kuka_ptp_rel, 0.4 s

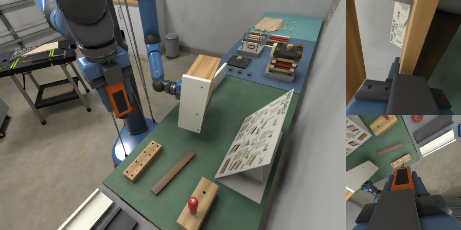R joints -16 71 41 0 -115 0, 711 -34 1275, -4 -1 -100, 28 -96 0, 46. L joints -12 -15 89 -93 -61 21, 461 332 990, 66 75 -9, 0 -12 -99, 22. Torso joints 831. Base. Camera 1092 -9 1557, -69 21 -70, 35 93 -7

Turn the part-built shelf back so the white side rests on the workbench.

R: PTP_REL {A1 6.79, A2 0.46, A3 0.79, A4 -0.40, A5 1.12, A6 -0.15}
R: GRIP(36.7)
L: PTP_REL {A1 1.26, A2 0.54, A3 0.20, A4 0.21, A5 -0.62, A6 -28.40}
L: GRIP(0.3)
